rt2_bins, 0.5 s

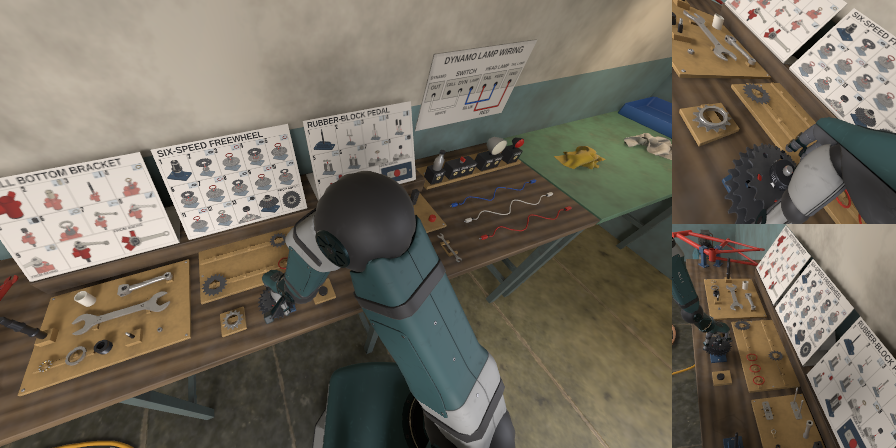R 332 390 66, -6 8 -99, 70 71 2, 69, tips 15 -11 123, 15 102 125, 6 44 73. Base. Camera 17 181 796, 64 7 -77, 10 -99 0

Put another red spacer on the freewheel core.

0 128 129 142 127 127 130 77 128 129 129 128 126 128 128 128 128 128 128 128
